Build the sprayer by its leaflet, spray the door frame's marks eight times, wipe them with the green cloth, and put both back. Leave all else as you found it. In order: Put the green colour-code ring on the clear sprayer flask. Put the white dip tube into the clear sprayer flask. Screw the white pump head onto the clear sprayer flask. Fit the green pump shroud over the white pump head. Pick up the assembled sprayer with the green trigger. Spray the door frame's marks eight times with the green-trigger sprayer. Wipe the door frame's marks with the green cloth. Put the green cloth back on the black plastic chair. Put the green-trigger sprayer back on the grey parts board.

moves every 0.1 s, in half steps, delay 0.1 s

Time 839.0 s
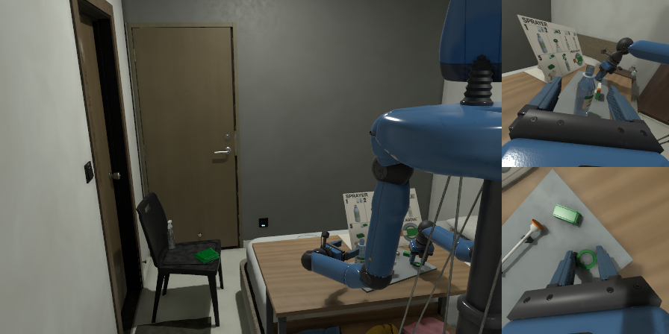C516 R693733634505593537599500486041e704666534 L603694604582507557558500418085e597666506

hold
R500498500500500500497
hold
R500500500500500500497
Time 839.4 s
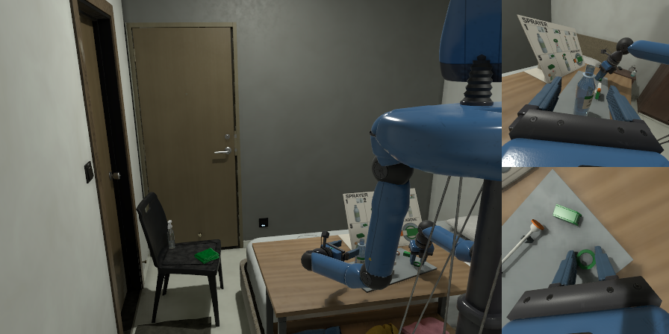C516 R693733634505593537599500486036e704666535 L603694604582507557558500418085e597666506

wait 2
R500494500
R496466498
R488434494500496500500
R464418485500490500500
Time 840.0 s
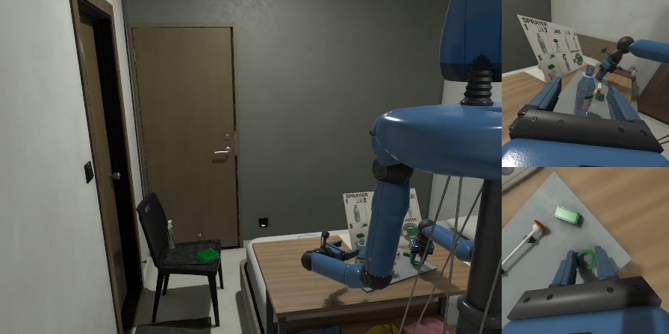C516 R693730634505593537599500486036e704666534 L603694604582507557558500418085e597666506

R439412475498484501500
R428410473497482500500
R425410473497482500500
R425412473498482501500
